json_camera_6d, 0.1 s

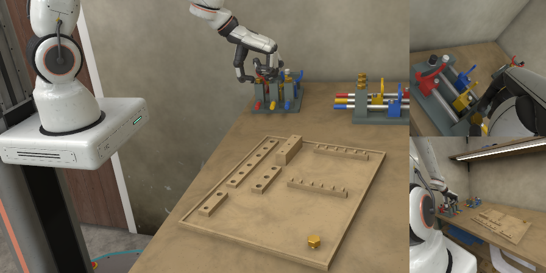R 170 -165 1347, 13 90 41, 99 -14 -1, 14, tips 24 42 155, 24 92 157, 8 62 105, -14 56 93, -30 55 83. Base. Camera 541, -13 -90 -42
{"arm": {"position": [0.170, -0.165, 1.347], "rotation": [-0.049, -0.409, 0.911, 0.991, -0.136, -0.007], "gripper": 0.014, "thumb": [0.024, 0.042, 0.155], "index": [0.024, 0.092, 0.157], "middle": [0.008, 0.062, 0.105], "ring": [-0.014, 0.056, 0.093], "little": [-0.030, 0.055, 0.083]}, "base": [0.000, 0.000, 0.000]}

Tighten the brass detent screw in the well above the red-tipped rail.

{"arm": {"position": [0.170, -0.166, 1.347], "rotation": [-0.055, -0.417, 0.907, 0.990, -0.141, -0.005], "gripper": 0.014, "thumb": [0.024, 0.042, 0.155], "index": [0.024, 0.092, 0.157], "middle": [0.008, 0.062, 0.106], "ring": [-0.014, 0.056, 0.093], "little": [-0.030, 0.055, 0.085]}, "base": [0.000, 0.000, 0.000]}
